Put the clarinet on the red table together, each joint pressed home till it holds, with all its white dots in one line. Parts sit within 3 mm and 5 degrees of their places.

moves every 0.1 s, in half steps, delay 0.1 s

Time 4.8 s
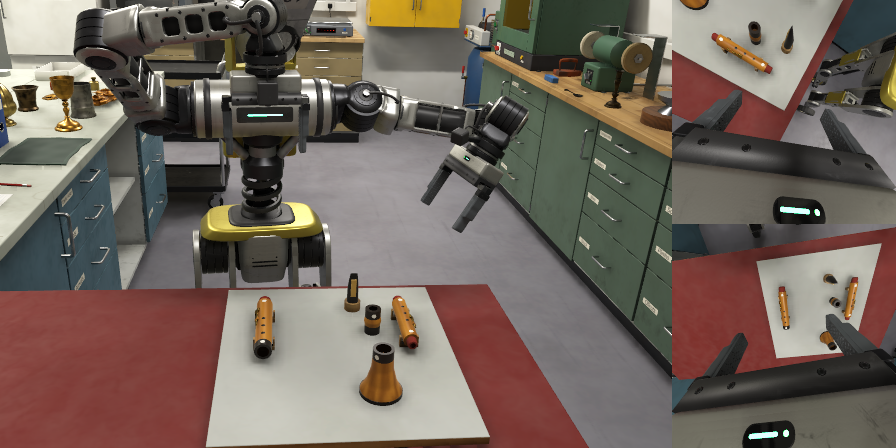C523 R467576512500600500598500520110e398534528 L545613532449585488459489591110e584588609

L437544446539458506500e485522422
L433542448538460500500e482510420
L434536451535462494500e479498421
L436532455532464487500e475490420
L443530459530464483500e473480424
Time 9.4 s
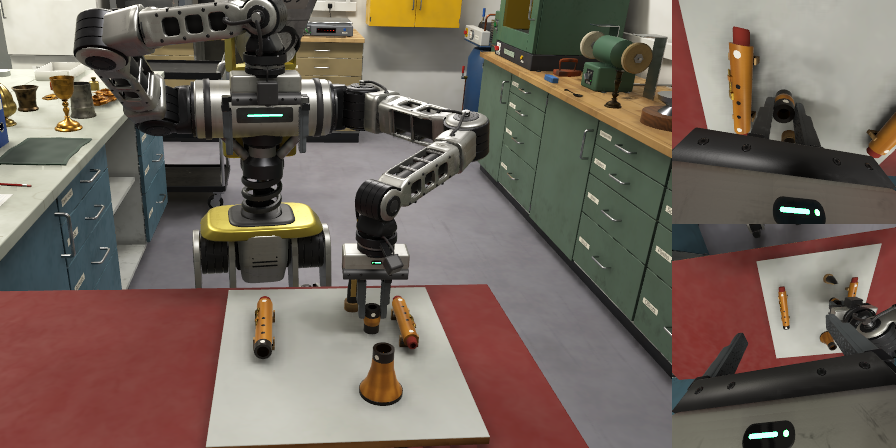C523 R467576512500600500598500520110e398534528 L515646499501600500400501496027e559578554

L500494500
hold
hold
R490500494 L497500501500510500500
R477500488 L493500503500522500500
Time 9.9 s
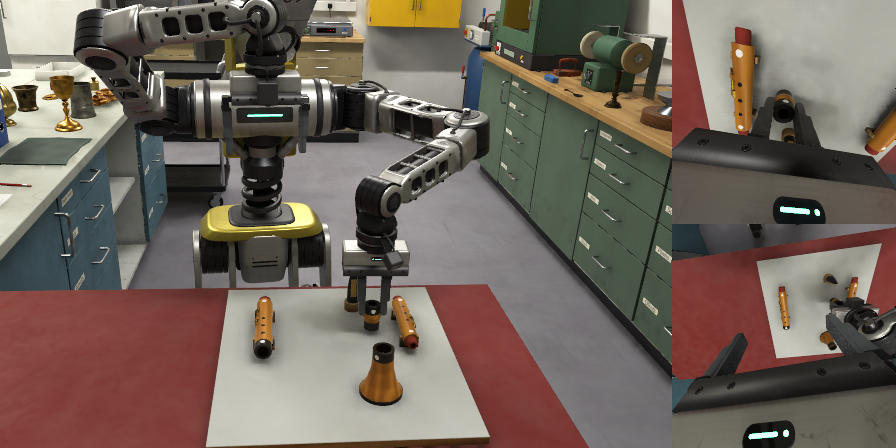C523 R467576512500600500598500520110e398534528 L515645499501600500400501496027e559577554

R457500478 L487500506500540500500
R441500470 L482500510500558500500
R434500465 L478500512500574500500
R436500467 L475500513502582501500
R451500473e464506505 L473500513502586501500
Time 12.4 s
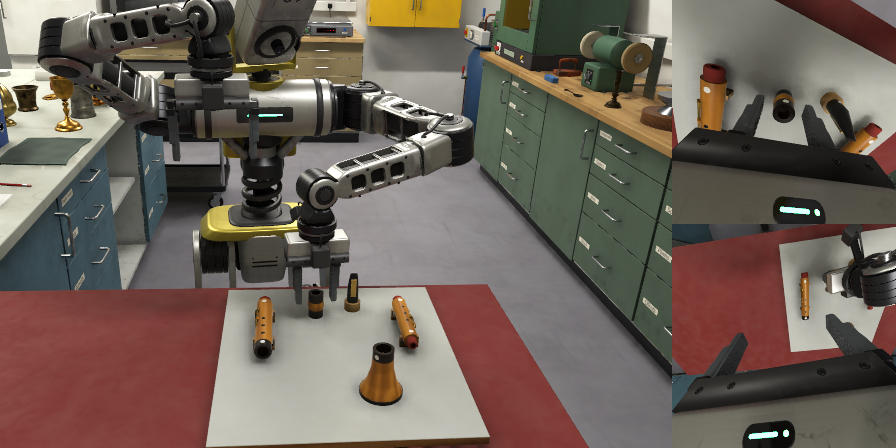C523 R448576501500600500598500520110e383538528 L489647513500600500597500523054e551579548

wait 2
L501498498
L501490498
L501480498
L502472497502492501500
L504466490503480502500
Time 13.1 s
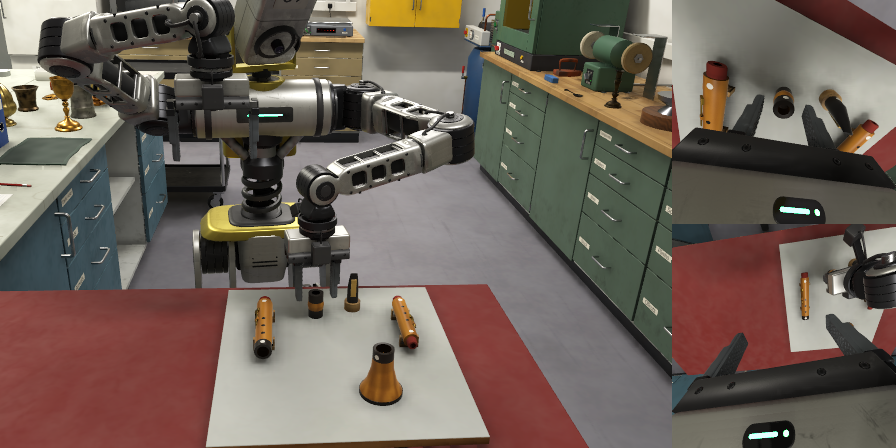C523 R448576501500600500598500520110e383538528 L489645512500600500597500524054e551578548

L509464478502462504500
L515468469502446504500
L516478463506432506500e498490499
L520486458506422506504e497492498
L520492453506418506500
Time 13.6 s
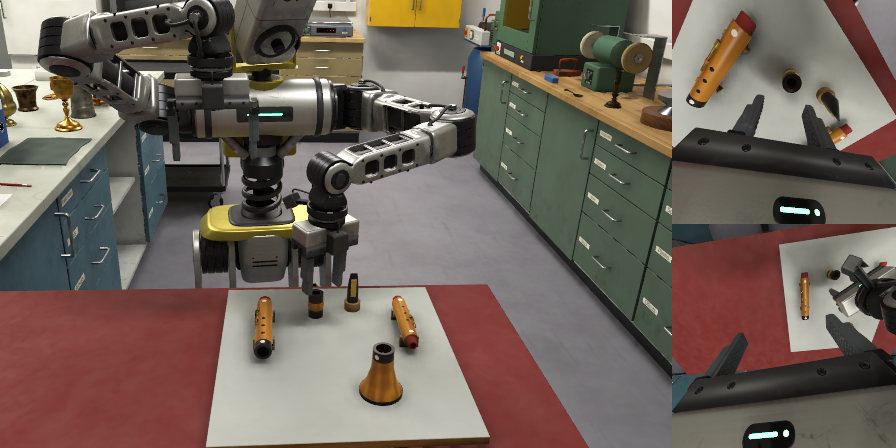C523 R448576501500600500598500520110e383538528 L493637505495600503576502565054e551575548

L520492453506416506500
L520490453505416508500
L520492453502418508500
L519492451500418507500
L520492449497418508500
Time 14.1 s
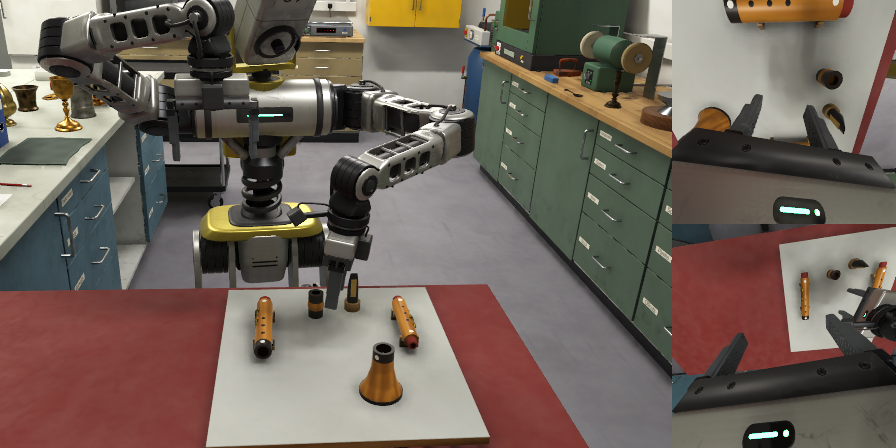C523 R448576501500600500598500520110e383538528 L498635493487599500509501600058e551575548

L520490449497416508500
L522490450497416508500
L523490448495416508500e497486498
L523492448493418507500e495488497
L525490449494418506500
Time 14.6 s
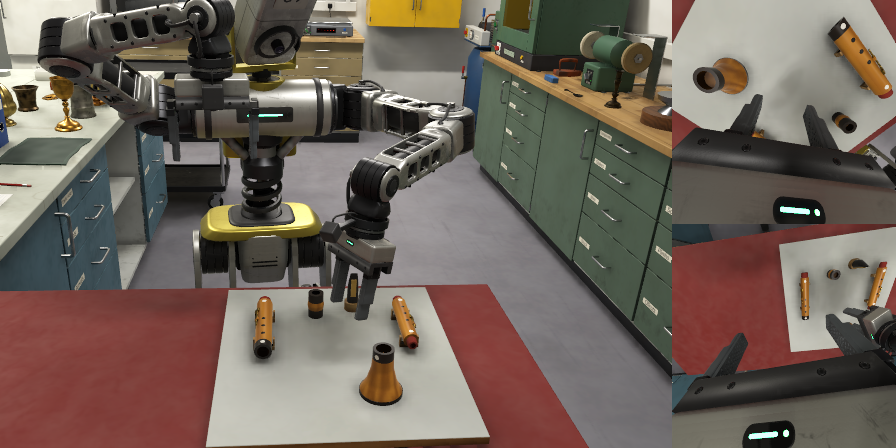C523 R448576501500600500598500520110e383538528 L504632479485598486437501577058e550574548

L525492449494416506500
L528490449492416502500
L527490451490416501500
L528490452490416501500
L527492453490418501500
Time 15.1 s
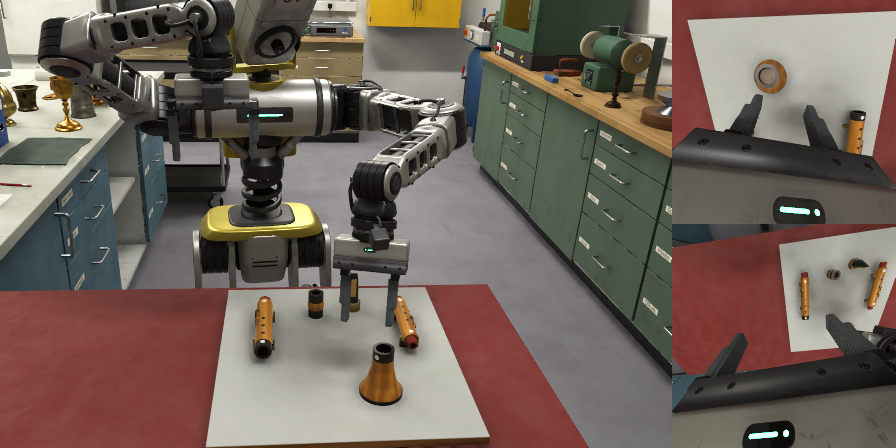C523 R448576501500600500598500520110e383538528 L511629465499596472401502511058e546571545

L524492458493428500500
L520492465493440500500
L515494476496456500500
L511498486496472500500
hold
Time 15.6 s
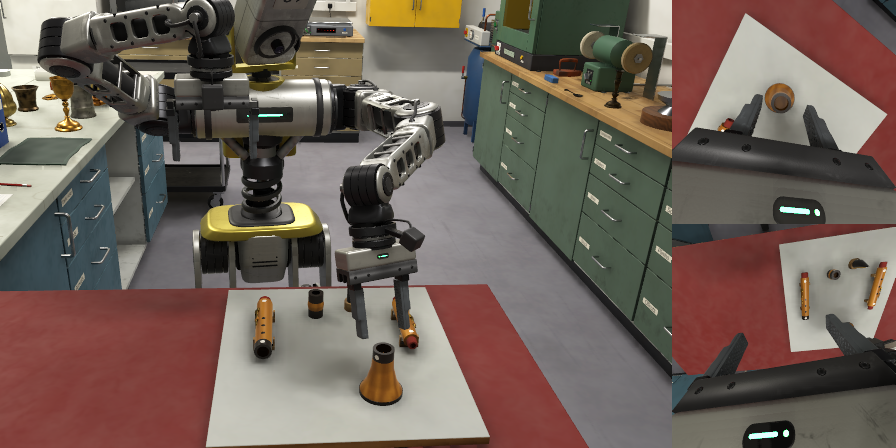C523 R448576501500600500598500520110e383538528 L516628456515594470410501457058e535571540

L501500498500496500500
hold
hold
L499506502
L499514502
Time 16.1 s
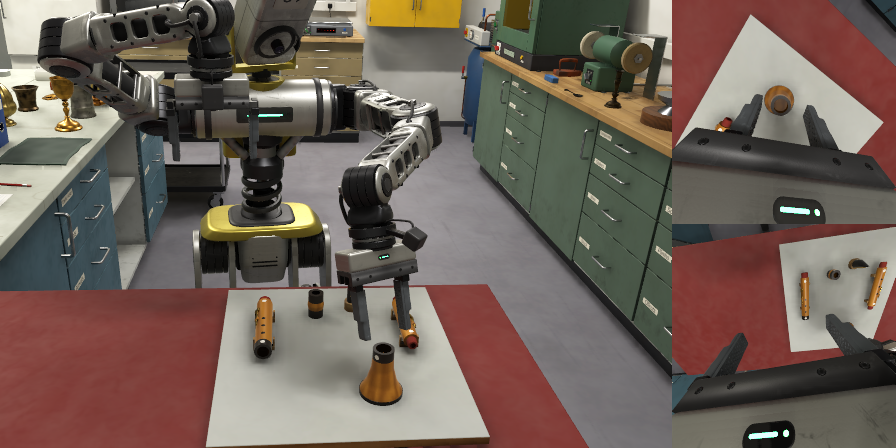C523 R448576501500600500598500520110e383538528 L517628456516594470411500454058e533571540

L500528500
L500536500
L500540500
L499538502
L500528500
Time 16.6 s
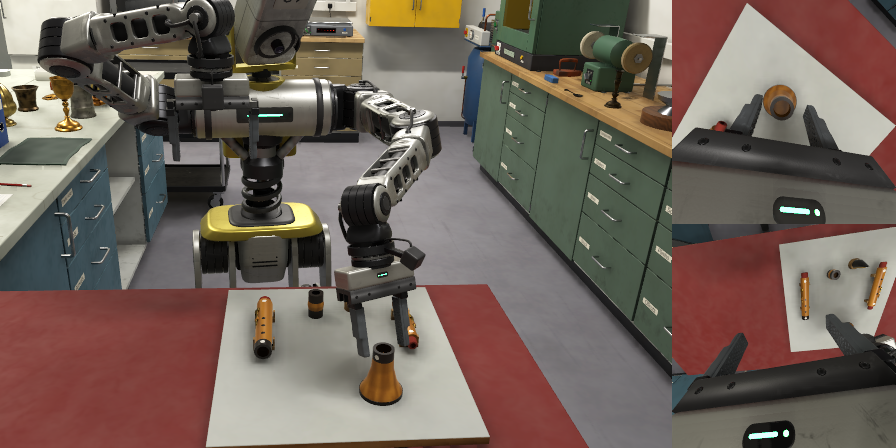C523 R448576501500600500598500520110e383538528 L517636456516594470411500454058e533575539

L500518500
hold
hold
hold
L500500500500500500460
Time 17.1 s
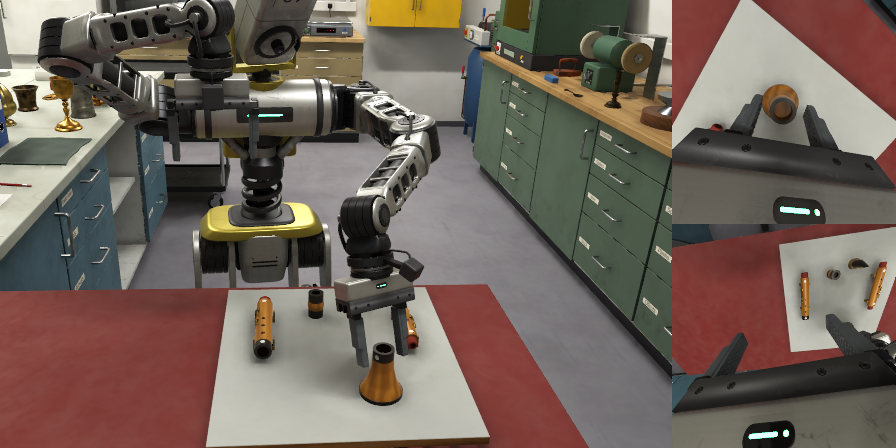C523 R448576501500600500598500520110e383538528 L517639456516594470411500454058e533577539

L500500500500500500460
L500500500500500500460
L500500500500500500490
L500500500500500500490
L500500500500500500490
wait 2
L500498500
L500494500
L500490500
L500488500
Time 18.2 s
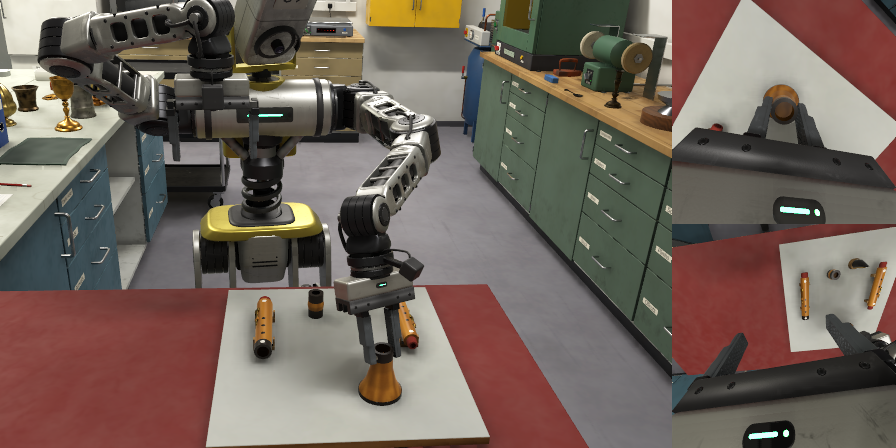C523 R448576501500600500598500520110e383538528 L517639456516594470411500454033e533577539

L500492500
L500496500
hold
hold
hold
L498500503500510500500
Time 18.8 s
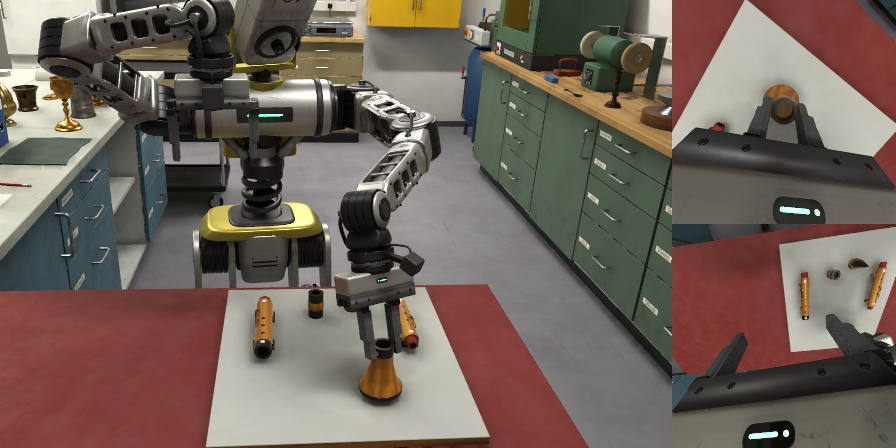C523 R448576501500600500598500520110e383538528 L517637456516594470411500454033e533576539

L495500508500522500500
L489498514500540500500
L483498520500558500500
L480498525499574502500
L477500528499584502500
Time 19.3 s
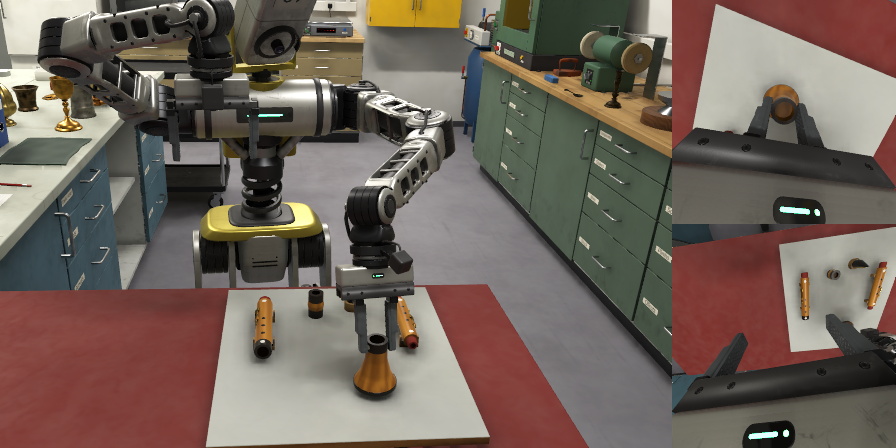C523 R448576501500600500598500520110e383538528 L514637459505594466401501487033e540575542

L477500533500588500500
L474500533502590501500
L475500532502590501500
L477500533500590500500
L477502533500588500500
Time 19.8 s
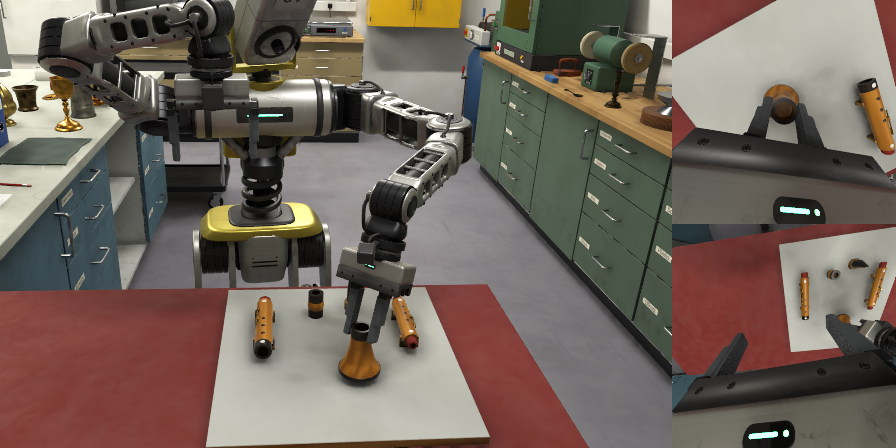C523 R448576501500600500598500520110e383538528 L507637468478594474423500564033e550578547

L477500533500588500500
L476500534500590500500
L478500535498590499500
L476500534500590500500
L479500534500590500500
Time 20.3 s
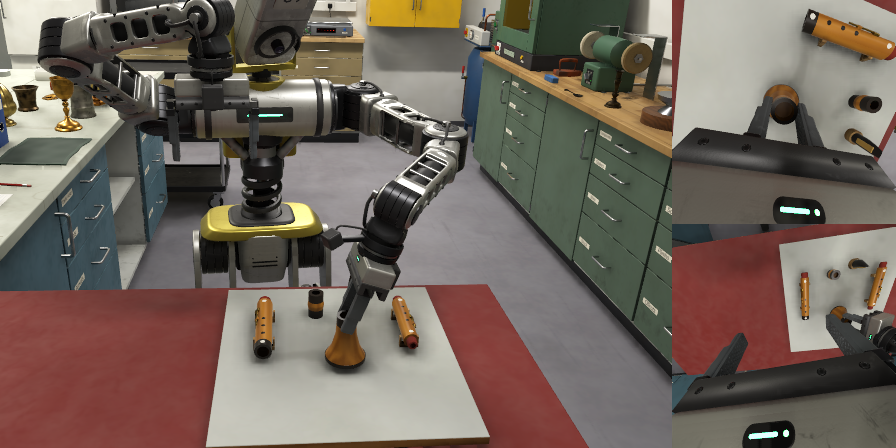C523 R448576501500600500598500520110e383538528 L501637477466594498494500600033e547582546

L479500534500590500500
L481500533500588500500
L482500529500580500500
L485500524500568500500
L491500518500548500500
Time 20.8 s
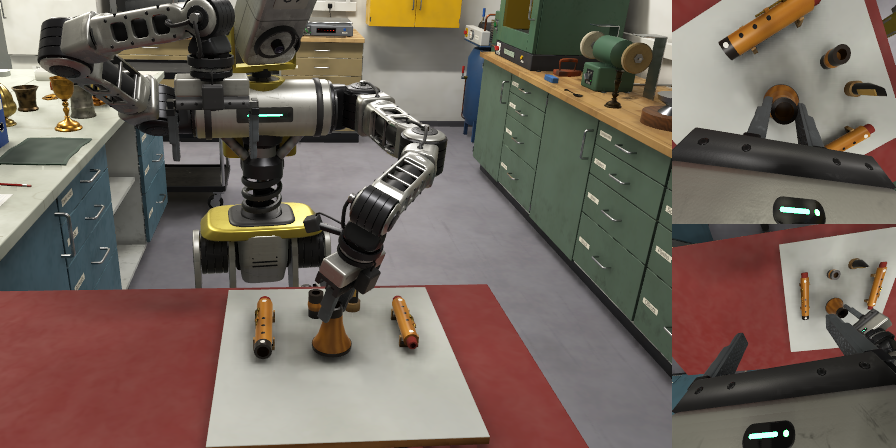C523 R448576501500600500598500520110e383538528 L496637485474594523566500575033e537583541

L495498511500530500500
L497498505500516500500
hold
hold
hold
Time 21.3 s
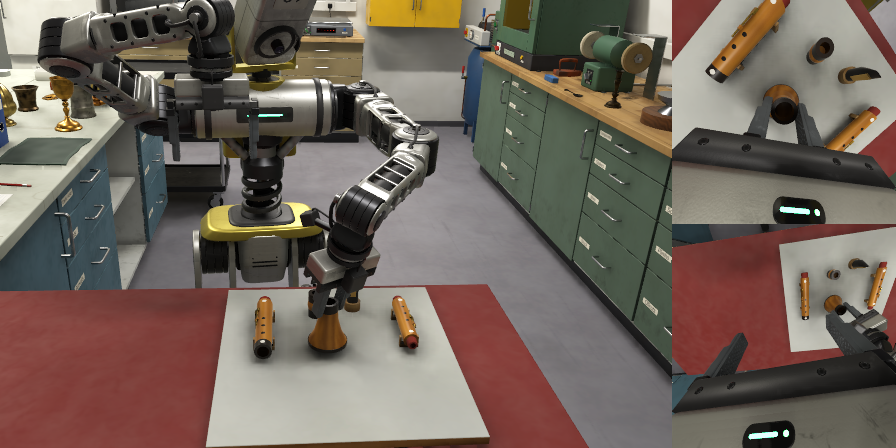C523 R448576501500600500598500520110e383538528 L495637488479594528580500560033e533582539

L500500500500492500500
L500500500500480500500
L500500500500466500500e530496512
L498500499500452500500
L498500499500438500500
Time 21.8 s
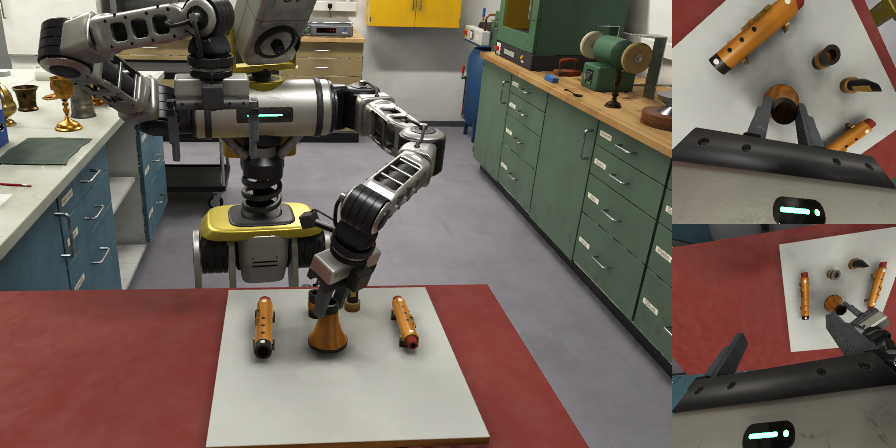C523 R448576501500600500598500520110e383538528 L495637487475594523567500574033e536582540

L498502499500430500500
L501502498500434500500
L501504498500446500500
L500508500500462500500
L498510499500476500500
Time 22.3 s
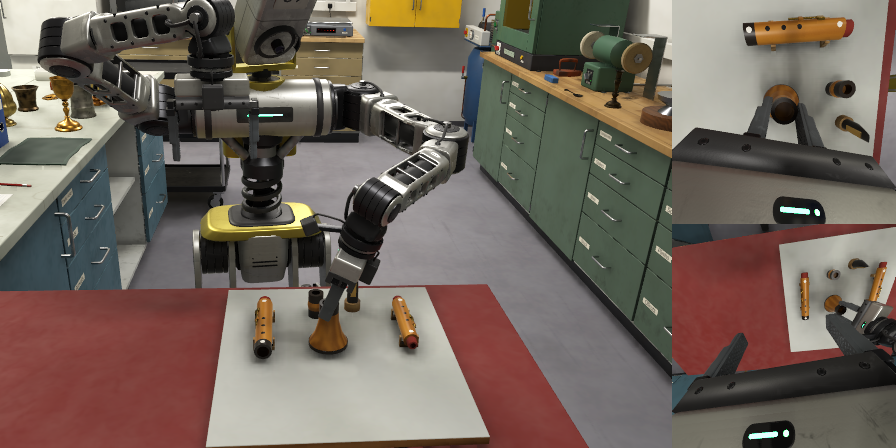C523 R448576501500600500598500520110e383538528 L495638487467594507518500598033e548582546

L501508498
R500502500500500500460 L500506500500498500525
R503510499503500499460
R506522499506500499460
R514542497508502498471
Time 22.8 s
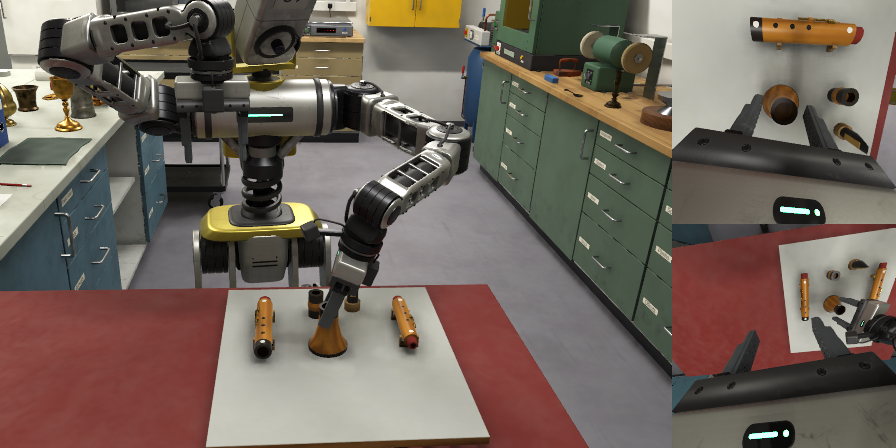C523 R448578501500600501598499520065e383539528 L494639487466594504511500599058e549583547

R519562496513502499500 L501498498
R524580496517502499500 L501490498
R529592495520504498500e523542474 L502480501500502500500
R532598494520504498500 L511470505500512500500
R532600494521504497500 L523466508499524502500
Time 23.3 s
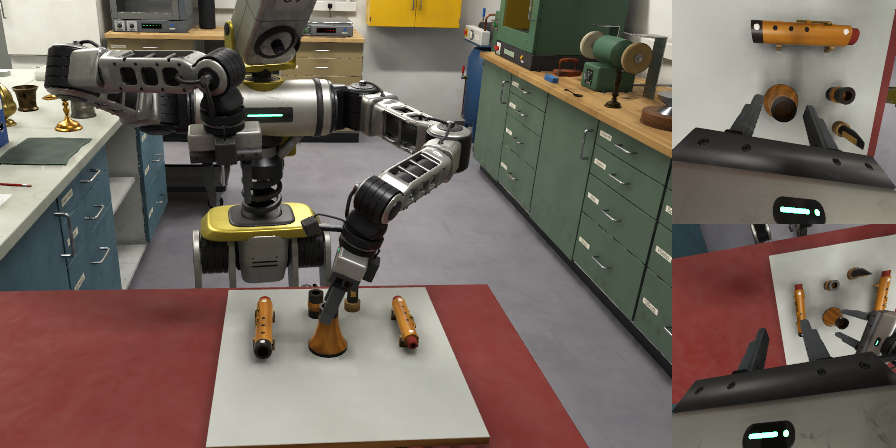C523 R454597500502599516599496517045e387547522 L495637487466594505513500599058e550582547

R529600495521504497500 L544472513497544501500
R529600495521504497500 L560484521496564502488
R530598493518504497500e537556483 L572498529496578502500
R530594493518502497500 L578512538496586502500
R527582495518502497500 L577520546498590503500
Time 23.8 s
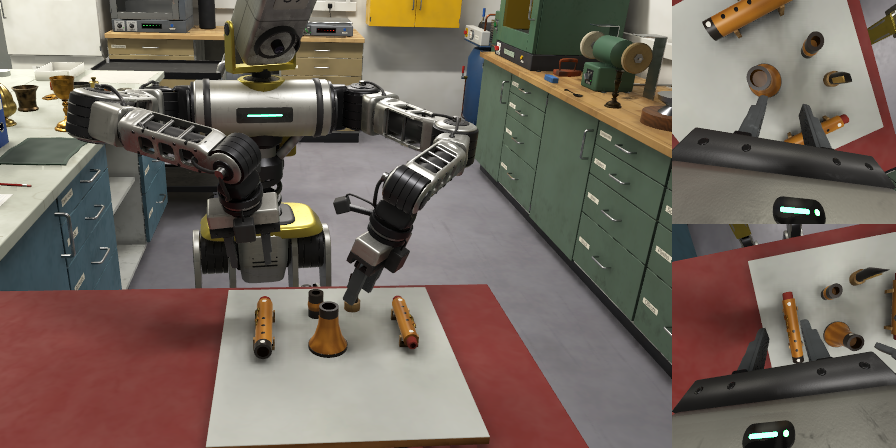C523 R462624498505594534599491512045e396563515 L509632493471594519561503579046e552580549

R523570498515502498500 L572524550498588503500e522500514
R515550498508502498500 L562524548498580503500
R510530499506502499500 L552520545498570503500
R504514498 L536516532499550502500
L523510519500532500500
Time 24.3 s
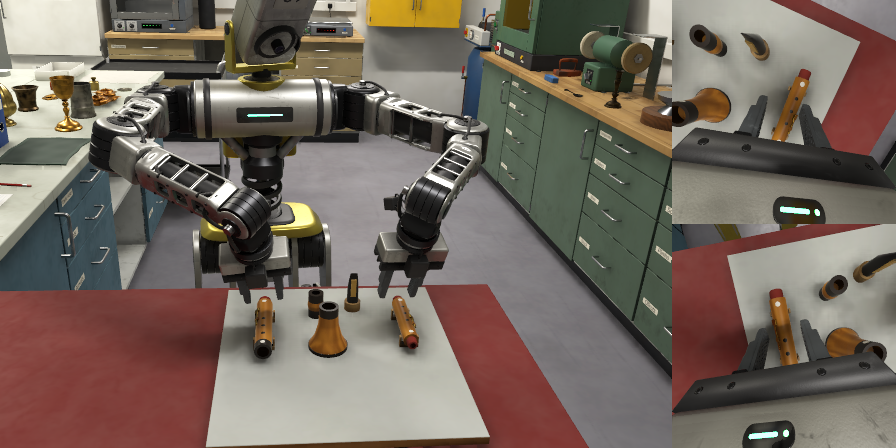C523 R467638498507589544599488509045e404575514 L526638505487594532598507519046e559581554

L511506509500516500500
hold
hold
hold
R499504502 L500504500
R499510502 L502510501501500498500
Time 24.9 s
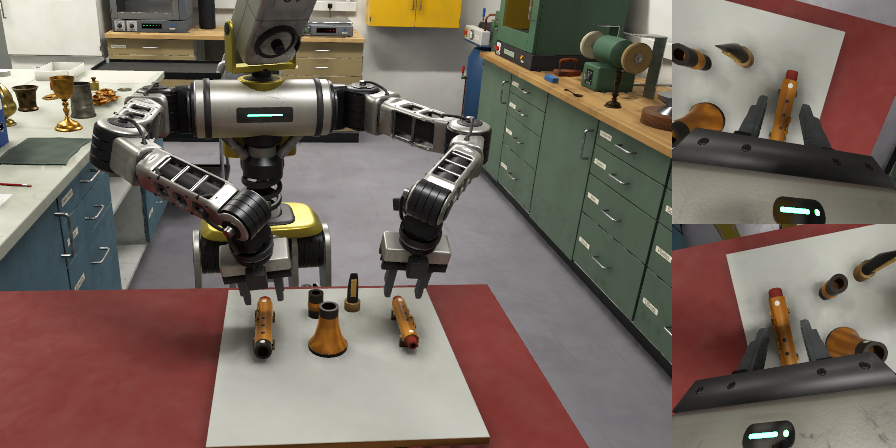C523 R467638498507590544599488509045e405576514 L528639507490594533599507509046e560582555

R499522502 L502520501
R502530501 L502530501
R502538501503500499500 L502538501
R499542502 L502542501
R499540502 L500540500
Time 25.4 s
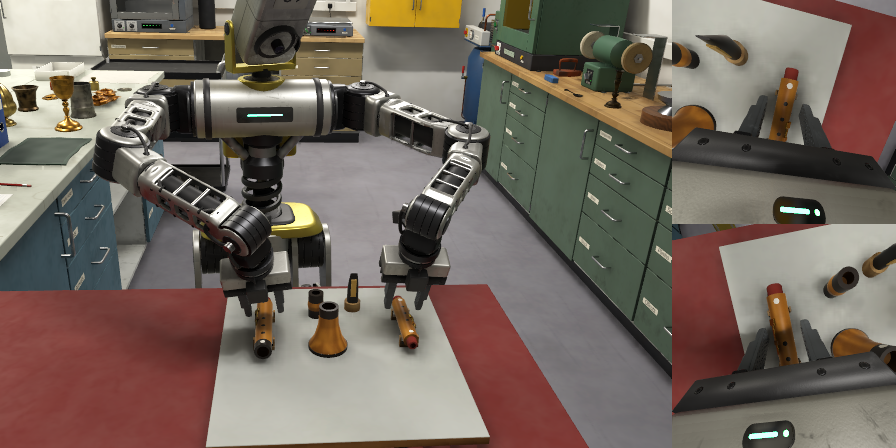C523 R467646498507589545599488509045e405580514 L529646507491594534599506509046e560584555

R500532500 L500532500
R500522500e507504500 L501522498
R500514500 L501514498
hold
R500502500 L499502502
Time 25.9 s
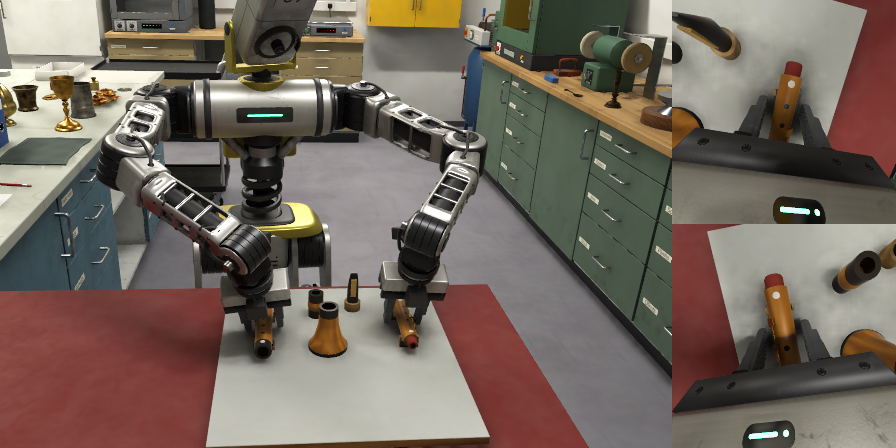C523 R467652498507589545599488509045e407583514 L529653507491594534599506509046e559588555

R500500500500500500460 L500500500501502498460
R500500500500500500460 L500500500501502498460
R500500500500500500463 L500500500500500500469
hold
hold
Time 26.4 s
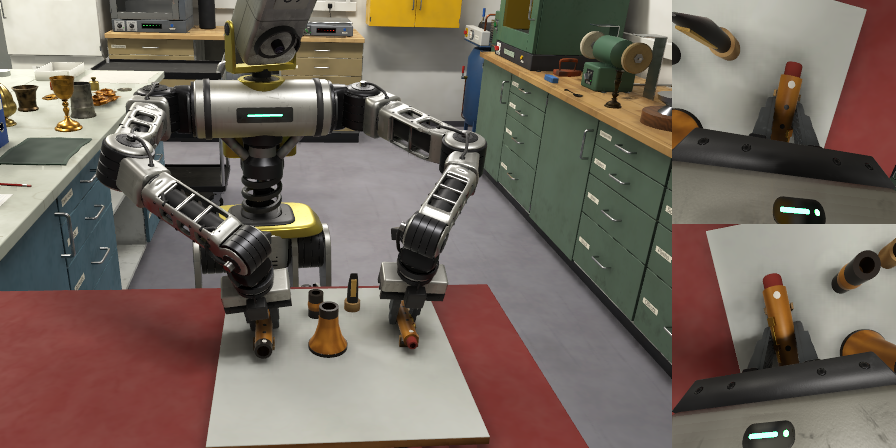C523 R467652498507589545599487509027e407583514 L529653507492594534599506508025e559588554

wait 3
R498500499 L500498500
R498494499 L500494500
R498488499 L500488500
R498476499 L500478500
R500468500 L498470499
R502466501 L498466499
